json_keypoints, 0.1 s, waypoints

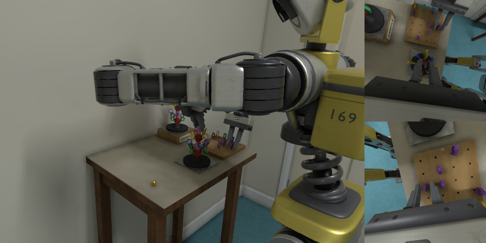R 360 -198 40, -2 34 -94, 100 6 0, 24. L 390 -17 153, 2 -47 -88, -100 -5 0, 17. Base. Camera -187 648 454, 67 -67 -31, -70 -72 5
{"right": {"points": [362.0, -238.6, 153.0, 338.1, -199.2, 40.0, 381.7, -196.6, 40.2]}, "left": {"points": [386.9, 39.3, 258.7, 371.1, -18.2, 152.8, 408.2, -16.3, 152.8]}, "base": [0.0, 0.0, 0.000]}

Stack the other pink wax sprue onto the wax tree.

{"right": {"points": [362.3, -238.6, 153.3, 338.4, -199.2, 40.4, 382.0, -196.6, 40.5]}, "left": {"points": [386.9, 39.2, 258.6, 372.7, -18.1, 152.8, 406.9, -16.4, 152.8]}}
